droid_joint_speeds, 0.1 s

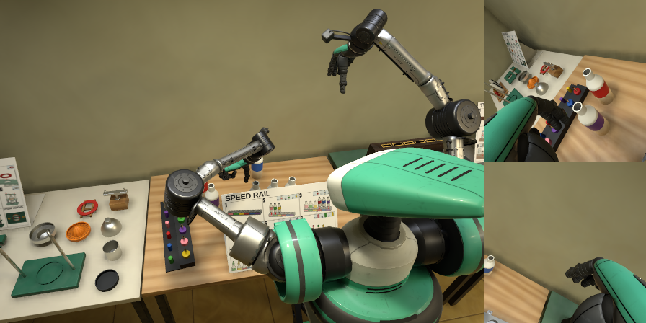R joints 137 17 -78 63 -94 106 -130, 496 -58 606, 0 0 -100, 100 -9 0, 96, tips 15 -12 123, 21 106 124, 4 106 125, -13 107 122, -28 104 102. L joints 122 54 -113 114 73 -102 119, 478 274 252, 0 -1 -100, -43 -90 1, 66, tips 15 -6 125, 24 -87 125, 6 -88 125, -10 -40 66, -21 -39 59. Torso joints 280. Base. Camera -334 378 1049, 74 -12 -66, -16 -99 0

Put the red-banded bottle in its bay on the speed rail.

[0.00, 0.00, 0.00, 0.00, 0.00, 0.00, 0.00, 0.00, 0.000, 0.000, 0.000, 0.000, 0.000, 0.000, 0.000, 0.000, 0.000, 0.000, 0.000, 0.000, 0.000, 0.000, 0.000, -0.15, -0.01, -0.04, -0.55, -0.20, 0.28, -0.44, 0.31, 0.000, 0.000, 0.000, 0.000, 0.000, 0.000, 0.000, 0.000, 0.000, 0.000, 0.000, 0.000, 0.000, 0.000, 0.000, 0.000, 0.000, 0.000, 0.00]
